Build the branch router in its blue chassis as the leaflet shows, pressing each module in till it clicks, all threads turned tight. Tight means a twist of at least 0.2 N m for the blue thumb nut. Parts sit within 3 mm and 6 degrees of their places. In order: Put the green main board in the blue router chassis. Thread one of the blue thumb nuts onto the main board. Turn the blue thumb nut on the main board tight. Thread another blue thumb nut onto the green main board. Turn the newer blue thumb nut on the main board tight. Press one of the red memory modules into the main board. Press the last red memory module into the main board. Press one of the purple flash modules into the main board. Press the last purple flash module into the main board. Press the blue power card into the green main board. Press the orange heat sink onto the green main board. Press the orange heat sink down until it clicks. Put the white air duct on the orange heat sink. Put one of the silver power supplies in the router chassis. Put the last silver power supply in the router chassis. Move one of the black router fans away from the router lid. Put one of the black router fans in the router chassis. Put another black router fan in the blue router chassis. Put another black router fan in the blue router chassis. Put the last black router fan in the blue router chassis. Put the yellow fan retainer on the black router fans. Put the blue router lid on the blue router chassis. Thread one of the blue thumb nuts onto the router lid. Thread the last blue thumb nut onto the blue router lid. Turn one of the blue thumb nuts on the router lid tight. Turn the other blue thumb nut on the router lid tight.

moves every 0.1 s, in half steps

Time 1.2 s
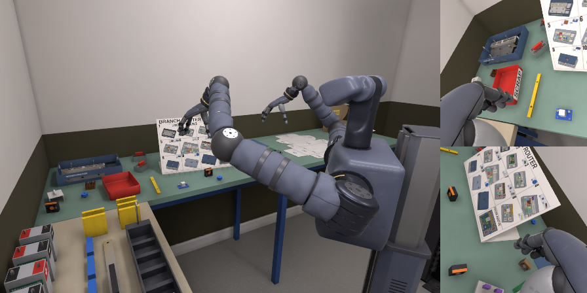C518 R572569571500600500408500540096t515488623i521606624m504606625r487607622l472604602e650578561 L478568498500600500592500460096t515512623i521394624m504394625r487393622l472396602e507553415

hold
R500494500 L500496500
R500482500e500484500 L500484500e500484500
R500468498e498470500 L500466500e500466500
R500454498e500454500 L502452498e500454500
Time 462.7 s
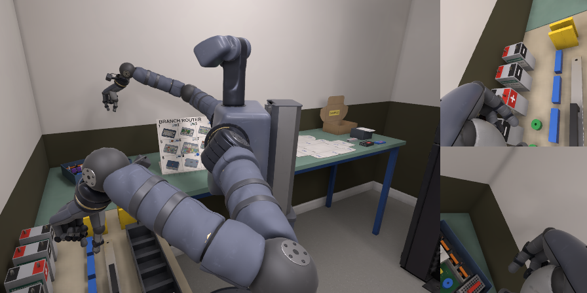C518 R363554568494600505407493536012t515528624i515566625m506544574r490540566l478539559e463536576 L433591360500600500590500456012t515472624i515434625m507456574r490460566l479461559e523569318

Lt500516502i501482502m499497520
Lt500529501i504470501m498477542
Lt500533498i507468498m499446545
Lt501525497i506478497m500446529
Li505489498m502462509
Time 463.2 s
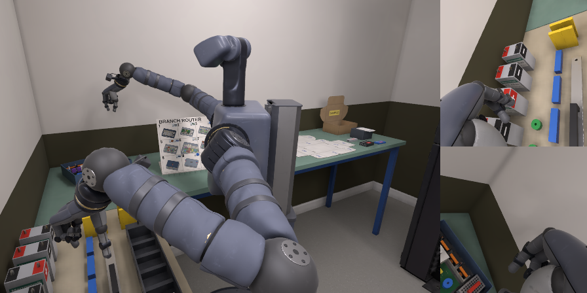C518 R363554568494600505407493536012t515528624i515566625m506544574r490540566l478539559e463536576 L433591360500600500590500456087t515507625i521398625m505412625r490460566l479461559e523569318

Lm502482500
hold
hold
B500500496
B500500488
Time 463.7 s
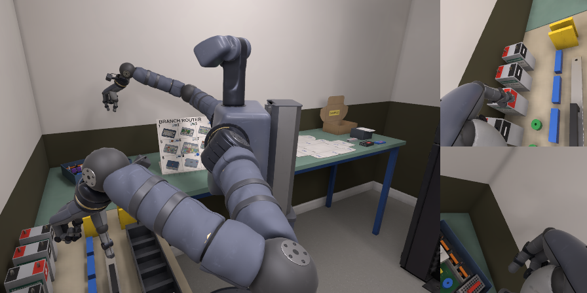C518 R364554569494600505407493536012t515528624i515566625m506544574r490540566l478539559e463536577 L433591360500600500590500456096t515512623i524395625m506394625r490460566l479461559e522569318

B500500478
R502500504 B500500468
L500498504 B500500460
R502500504 B500500452
R502500502 L500500502 B500500446
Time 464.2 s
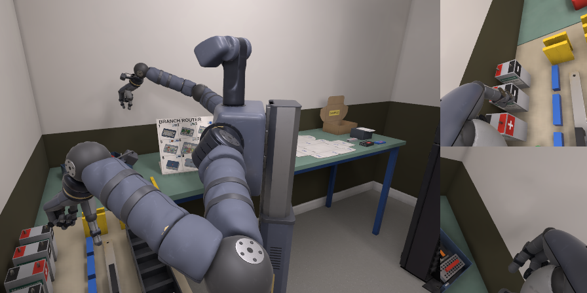C518 R379554588495600506412493547012t515528624i515566625m506544574r490540566l478539559e479536583 L422591372500600500584500445096t515512623i524395625m506394625r490460566l479461559e505569319

B500500439
R502500500 B500500433
L500500502 B500500428
R502500502 B500500424
B500500421
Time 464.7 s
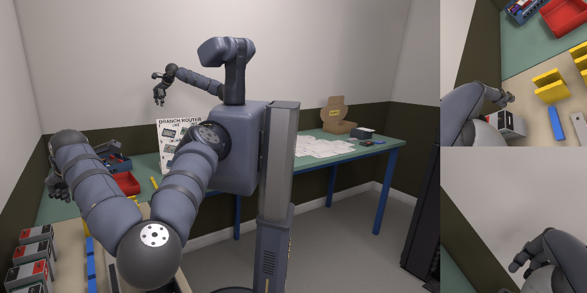C518 R418555620497600507427493568012t515528624i515566625m506544574r490540566l478539559e513536591 L405591401500600500567500426096t515512623i524395625m506394625r490460566l479461559e472568328

B500500418
B500500417
B500500417
R502500500 L500498500 B500500418
B500500420
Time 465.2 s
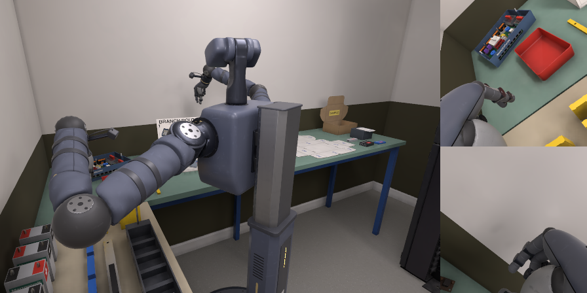C518 R474555645499600508451493587012t515528624i515566625m506544574r490540566l478539559e556536588 L395591440500600500541500409096t515512623i524395625m506394625r490460566l479461559e436568350

B500500423
B500500427
B500500432
R498498498 B500500438
R498498498500500498500 L500500498 B500500444
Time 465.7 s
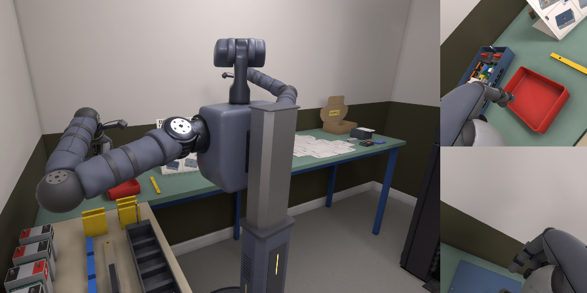C518 R527555651501600508476493597012t515528624i515566625m506544574r490540566l478539559e590536575 L396591475500600500516500401096t515512623i524395625m506394625r490460566l479461559e412568377

B500500451
R498500500 B500500459
B500500468
R496500500 L498500498 B500500476
B500500485
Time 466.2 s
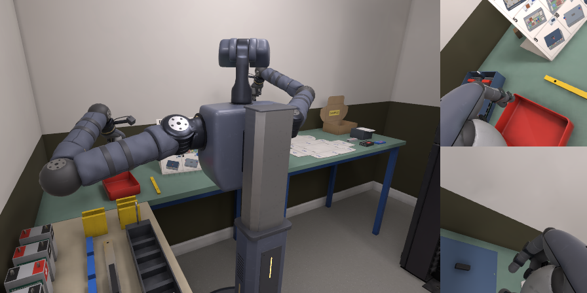C518 R555555649503600507490493599012t515528624i515566625m506544574r490540566l478539559e606536564 L400591493500600500501500400096t515512623i524395625m506394625r490460566l479461559e403568394

R496498500 L498502496
hold
hold
hold
hold
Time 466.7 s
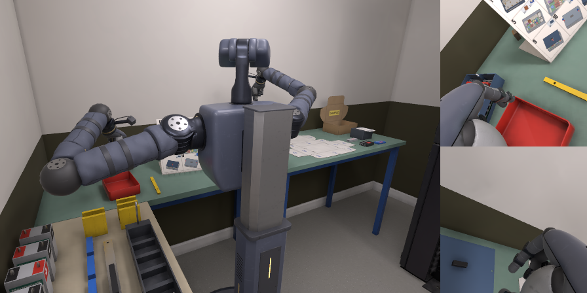C518 R556554649503600507491493599012t515528624i515566625m506544574r490540566l478539559e607536564 L400591494500600500500500400096t515512623i524395625m506394625r490460566l479461559e402569395

hold
hold
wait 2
L510476505500510500500t500492501i500505501m500504500
L521454511500522500500t500484501i500512501m500512500
L540458525500546500500t499485501i500511500m500512500
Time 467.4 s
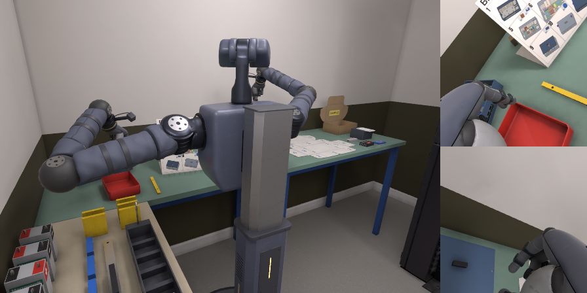C518 R556554649503600507491493599012t515528624i515566625m506544574r490540566l478539559e607536564 L402586495500600500493500400089t516504624i523402627m506399625r490460566l479461559e400567397

L558474534500566500500t499488500m500512500
L566488538500574500500t500487500i500507499m500512500
L567496540500576498500t500486500i500511500m500512500
L567502540500578498500t500487500i500512500m500512500
L566510538500574498500t500490500i500511500m500512500
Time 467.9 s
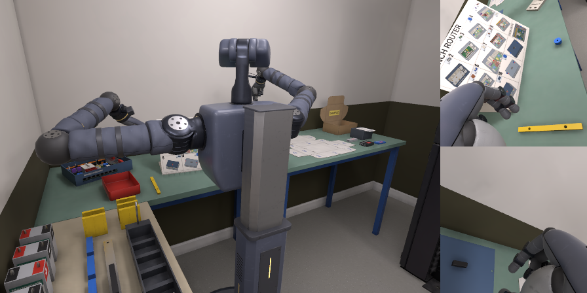C518 R556554649503600507491493599012t515528624i515566625m506544574r490540566l478539559e607536564 L419583505500600500432499426050t515483625i523418626m506418625r490460566l479461559e390553414

L558532532500564500500t500491500i500512500m500512500
L546556525502552500500t500492500i500512500m500512500e486468565
L527574514502530498500t500500499i500501500m500501500
L508584505t501495499i500503499m500503499r500500499l500500499
L500590498500502500500t500501500i500501500m500501500r500499500l500500501
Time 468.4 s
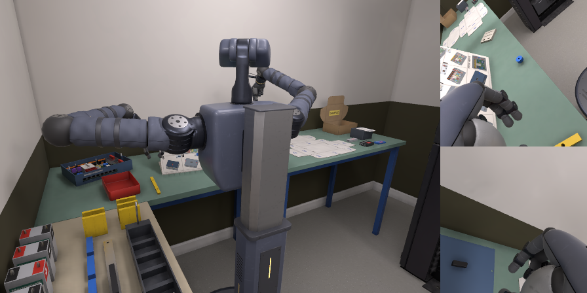C518 R556555649503600507491493599012t515528624i515566625m506544574r490540566l478539559e607536564 L429598511500600500410500457031t515475624i524428625m506429625r490460566l479461559e386547427

L498588498t500495499i500505499m500505499r500500499l500500499
L500588500t500492498i500506499m500505499r500500497l501500498
L500584500t500499500i500502500m500502500r500500501l501500500
L500568500t500501500i500499500r500500501l500500501
L500548498t500498500i500501500m500502500r500499500l500499500e499500512
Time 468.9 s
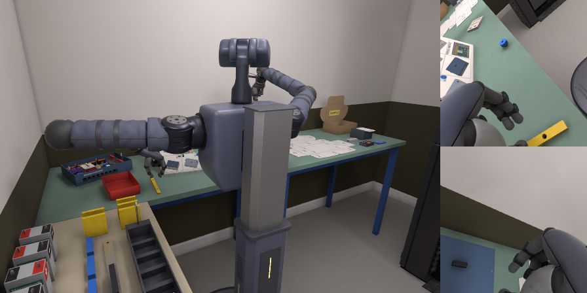C518 R556554649503600507491493599012t515528624i515566625m506544574r490540566l478539559e607536564 L429621511500600500409500458021t515471623i524434625m506434625r490460565l479461559e385551431

L500526498t500502500i500499500m499500500r500500501l500500501
Lt500497500i500502500m500502499r500500499l500500499
Lt500503502i500500501m500498501r500500501l500500501
L500498500t500499500m500501500
Lt500503501m500499501r500500501
Lm500499500
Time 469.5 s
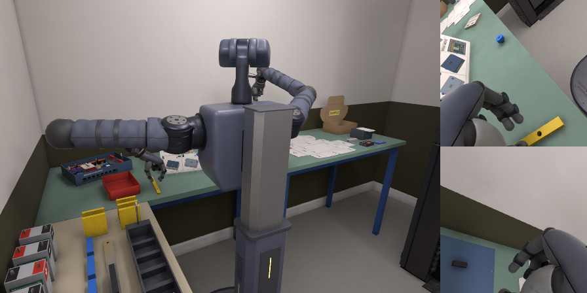C518 R556554649503600507491493599012t515528624i515566625m506544574r490540566l478539559e607536564 L429624511500600500409500457021t515471624i524434626m506435625r490460566l478461559e385551432

L500512500
L500534502
L500546502e497518514
L500544502e495518512
L500530500e497510508
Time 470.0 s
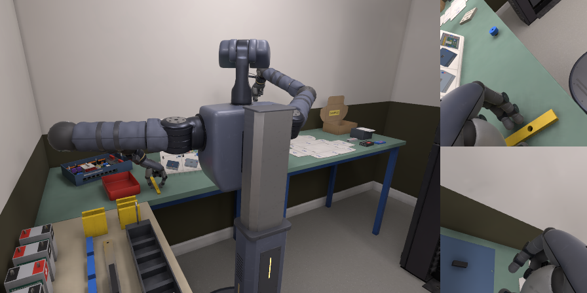C518 R556554649503600507491493599012t515528624i515566625m506544574r490540566l478539559e607536564 L429633511500600500410500457023t515472625i524434626m506434625r490460566l478461559e384554434

L500514500
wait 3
L500502500t500499500
hold
hold
Lt500494500i500505500m500505500
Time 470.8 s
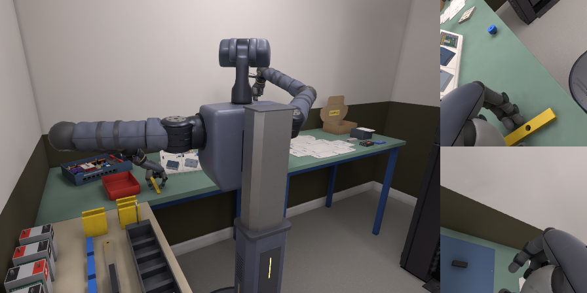C518 R556554649503600507491493599012t515528624i515566625m506544574r490540566l478539559e607536564 L429634511500600500409500457023t515473625i523434626m506434625r490460566l478461559e384554435

hold
Lt500493500i500506500m500505500
Lt500493499i500506500m500505500
Lt500493499i500506500m500505500
Lt500495499m500505500
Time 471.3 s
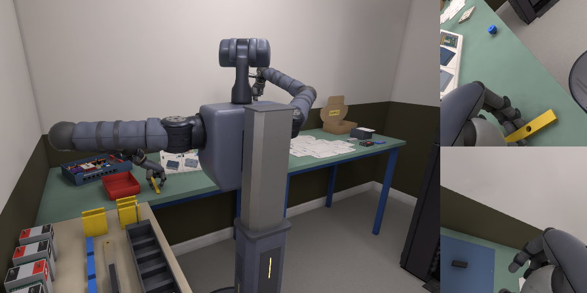C518 R556554649503600507491493599012t515528624i515566625m506544574r490540566l478539559e607536564 L429634511500600500409500457011t515468625i524442626m506441626r490460566l478461559e384554435

Li500503499m500501500
Lt501489497i499504498m500502498r500500498l500500499
Lt501484495i499506497m500505497r500500497l501500497
Lt502483494i498507497
L500492500i498508497m499507497r500500497
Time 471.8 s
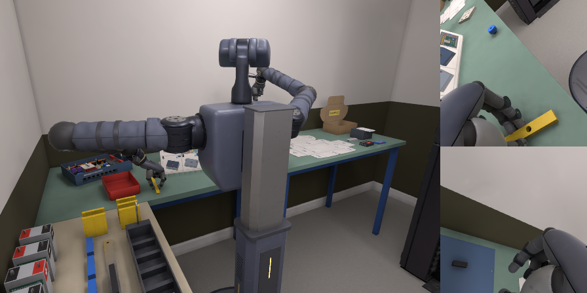C518 R556554649503600507491493599012t515528624i515566625m506544574r490540566l478539559e607536564 L429634511500600500409500457009t515466625i524442625m507442625r490460563l479460557e384554435

L500472500m499507497r500500497l501500498
L500444500i499509497l500500498
L502420498r500500497l500500498
L500410498l500500498
L500416500r500499497l500499498
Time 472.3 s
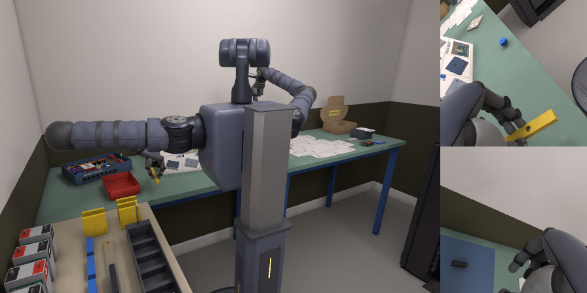C518 R556554649503600507491493599012t515528624i515566625m506544574r490540566l478539559e607536564 L429618511500600500410500457009t515466624i524443626m506442625r490460560l479460554e385552430

L500434500500500498500
L500454500
L500474500r499499498l500499498
L500488500
hold
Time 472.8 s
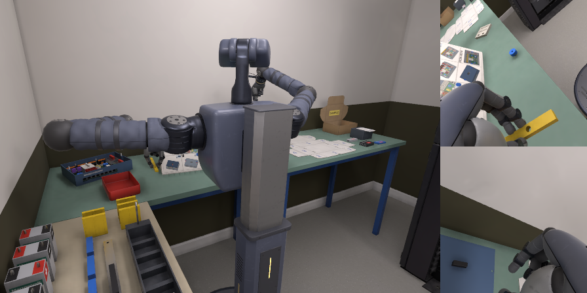C518 R556554649503600507491493599012t515528624i515566625m506544574r490540566l478539559e607536564 L429607511501600500410501457009t515466624i524443626m506442625r490459557l478459551e386551428

Lr500498499
hold
B504500500
B516500500
B532500500
B545500500
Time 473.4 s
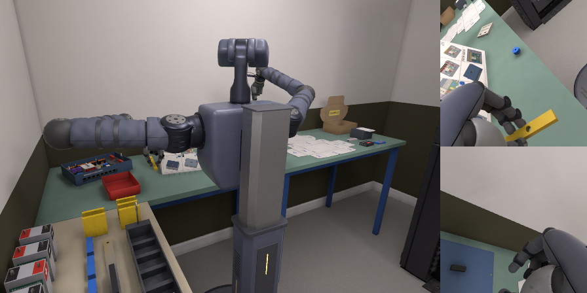C518 R554553653502600508491492599012t515528624i515566625m506544574r490540566l478539559e604536570 L427606515500600501410501457009t515466624i524443626m506442625r490457556l478459551e383551434

B550500500
B546500500
B535500500
L505496490 B519500500
hold
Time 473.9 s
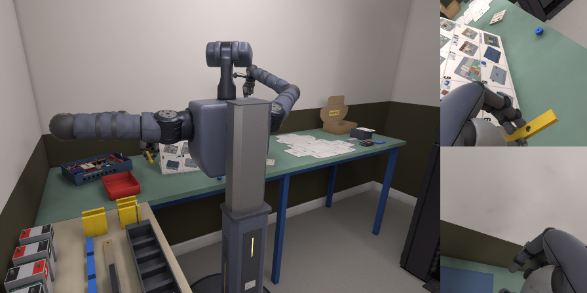C518 R544555675503600507491494599012t515528624i515566625m506544574r490540566l478539559e595536588 L417607537501600500409501457009t515466624i524443626m506442625r490457556l478459551e374550453

hold
hold
hold
hold
hold
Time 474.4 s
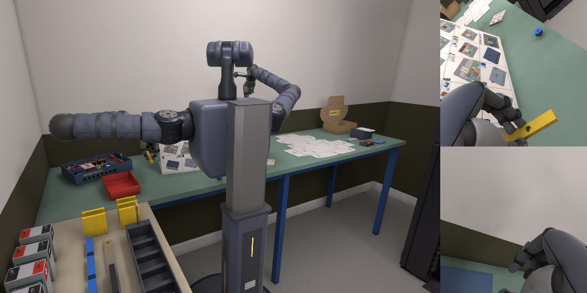C518 R545555673503600507491493599012t515528624i515566625m506544574r490540566l478539559e596536588 L418607536501600500410501457009t515466624i524443626m506442625r490457556l478459551e374551452

hold
L500494498
L500472500
L498446502500498500500
L490416503500492500500
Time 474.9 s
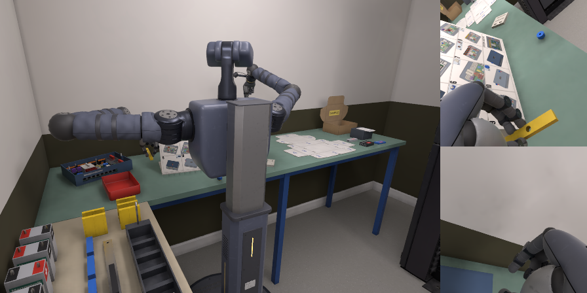C518 R545554673503600507491493599012t515528624i515566625m506544574r490540566l478539559e596536588 L418601536501600500410501457009t515466624i524443626m506442625r490457556l478459551e374550452

L473400510500482500500
L436420522500458500500
L403456536500436500500
L385484543500426500500
L381496544502424500500
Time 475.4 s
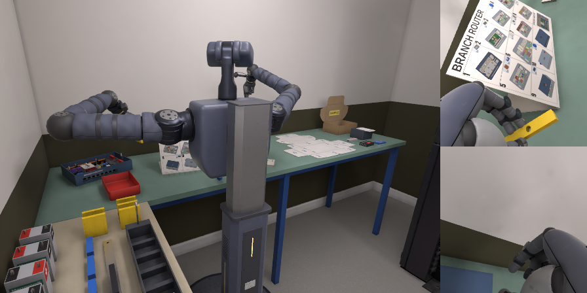C518 R545554673503600507491493599012t515528624i515566625m506544574r490540566l478539559e596536588 L399585542501600501436501423009t515466624i524443626m506442625r490457556l478459551e375549448

L383502546502422500500
L383502544502422500500
L383500544502422500500e499486516
L383502546502422500500
L383500546502422502500
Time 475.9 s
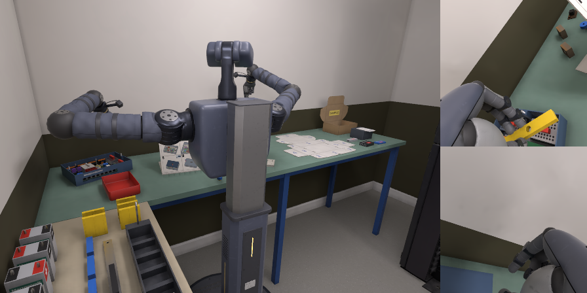C518 R545554673503600507491493599012t515528624i515566625m506544574r490540566l478539559e596536588 L367584554501600502502502400009t515466624i524443626m506442625r490457556l478459551e375547451

L383504544500422502500
L385504545502422500500
L387508545502426500500
L399528540500434500500
L418548533500444502500
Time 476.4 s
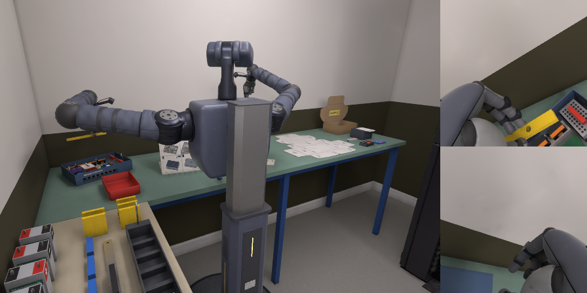C518 R545554673503600507491493599012t515528624i515566625m506544574r490540566l478539559e596536588 L337587565501600504565502424009t515466624i524443626m506442625r490457556l478459551e373543467

L451570521500466502500e499506546
L481586509500486502500e499514522
L496592500e497522510
L500588498t503485496i497510497m500508496e497524510
L500570500e499518508
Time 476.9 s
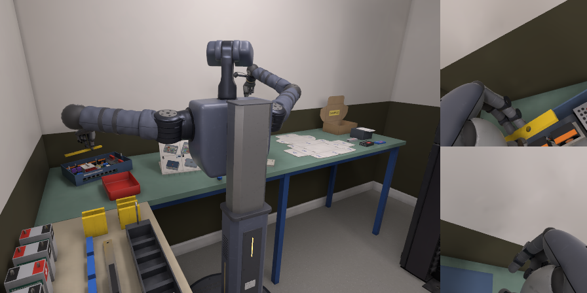C518 R545554673503600507491493599012t515528624i515566625m506544574r490540566l478539559e596535588 L330608567500600504576502435009t515466624i524443626m506442625r490457556l478459551e372547473

L502550500e499512508
L502524500
hold
hold
L500500500
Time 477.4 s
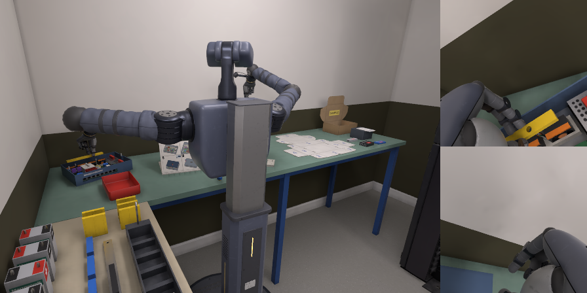C518 R545554673503600507491493599012t515528624i515566625m506544574r490540566l478539559e596536588 L331615567500600504576503435009t516467625i523443626m507443625r490457556l478459551e372548474

L498502500
L498514502500502498500
L496524502502504498500t502484495i499509497m499506498
L496522502502504498500
L498512500
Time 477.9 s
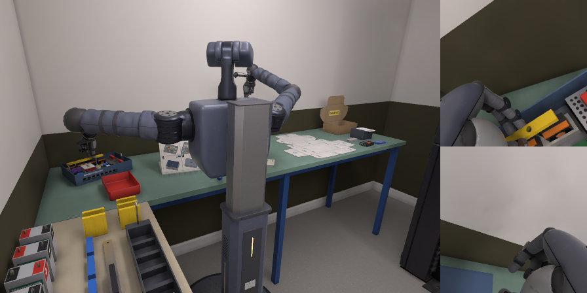C518 R545554673503600507491493599012t515528624i515566625m506544574r490540566l478539559e596536588 L330618568501600505575502434009t516467625i524443626m506442625r490457556l478459551e372550475

L500506500
hold
L502500500
L502500498
L502502498498500502500
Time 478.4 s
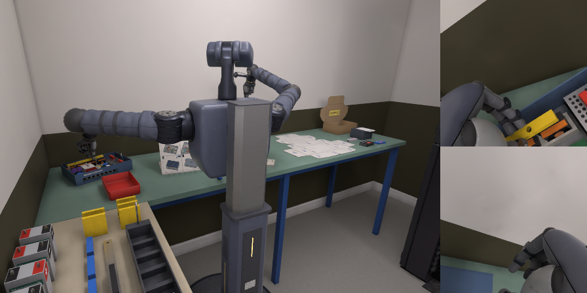C518 R545554673503600507491493599012t515528624i515566625m506544574r490540566l478539559e596536588 L330619568501600505575502433009t515467625i524443626m506442625r490457556l478459551e372550475

L500502500496500504500
L500502502496500504500
L500504502
L500510502498500502500
L500514500
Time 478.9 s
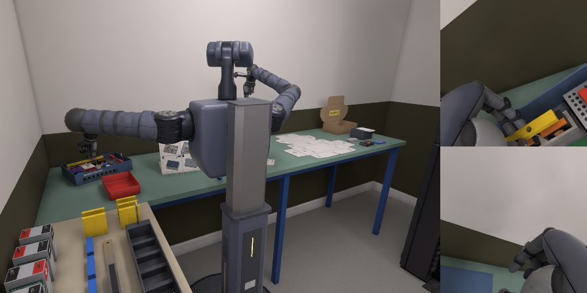C518 R545554673503600507491493599012t515528624i515566625m506544574r490540566l478539559e596536588 L330621568499600502575502433009t515467625i524443626m506442625r490457556l478459551e373550477

L502510500
hold
hold
hold
Lt501492498i499504499m500503499
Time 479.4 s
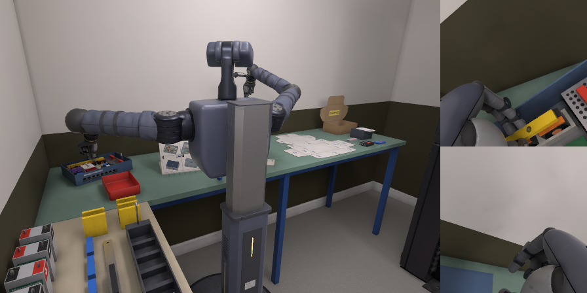C518 R545554673503600507491493599012t515528624i515566625m506544574r490540566l478539559e596536588 L330622568499600501575502433009t515467625i524443626m506442625r490457556l478459551e373551477

Lt499500500i500501500m500501500
Lt500502500i500499500m500499500
Lt500503500i500497500m500497500
Lt500503500i500496500m500496500
Lt500504500i500493500m500495500r500501502l500501501
